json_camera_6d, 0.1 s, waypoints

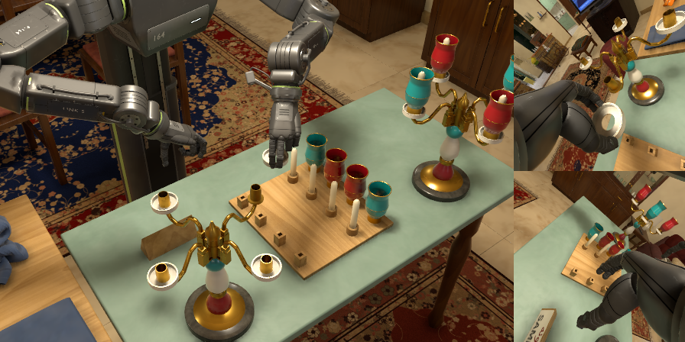R -170 -32 1294, 0 74 67, 91 -28 31, 68, tips 13 -1 105, 20 79 106, 5 80 105, -9 34 56, -18 33 50. L 42 -36 1204, -1 75 66, 7 -66 75, 49, tips 13 -9 104, 20 -71 106, 5 -69 105, -9 -35 47, -18 -35 43. Base. Camera 1090, -1 -74 -67
{"right": {"position": [-0.170, -0.032, 1.294], "rotation": [-0.420, -0.605, 0.677, 0.908, -0.283, 0.310], "gripper": 0.068, "thumb": [0.013, -0.001, 0.105], "index": [0.020, 0.079, 0.106], "middle": [0.005, 0.080, 0.105], "ring": [-0.009, 0.034, 0.056], "little": [-0.018, 0.033, 0.050]}, "left": {"position": [0.042, -0.036, 1.204], "rotation": [-0.998, -0.052, 0.045, 0.068, -0.660, 0.748], "gripper": 0.049, "thumb": [0.013, -0.009, 0.104], "index": [0.020, -0.071, 0.106], "middle": [0.005, -0.069, 0.105], "ring": [-0.009, -0.035, 0.047], "little": [-0.018, -0.035, 0.043]}, "base": [0.000, 0.000, 0.000]}

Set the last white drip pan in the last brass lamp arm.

{"right": {"position": [-0.170, -0.032, 1.294], "rotation": [-0.425, -0.602, 0.676, 0.905, -0.288, 0.313], "gripper": 0.068, "thumb": [0.013, -0.001, 0.105], "index": [0.020, 0.080, 0.106], "middle": [0.005, 0.080, 0.105], "ring": [-0.009, 0.033, 0.055], "little": [-0.018, 0.033, 0.050]}, "left": {"position": [0.009, -0.014, 1.144], "rotation": [-0.998, -0.034, 0.056, 0.064, -0.665, 0.744], "gripper": 0.034, "thumb": [0.014, -0.022, 0.103], "index": [0.019, -0.064, 0.106], "middle": [0.005, -0.064, 0.104], "ring": [-0.008, -0.035, 0.047], "little": [-0.018, -0.035, 0.043]}, "base": [0.000, 0.000, 0.000]}
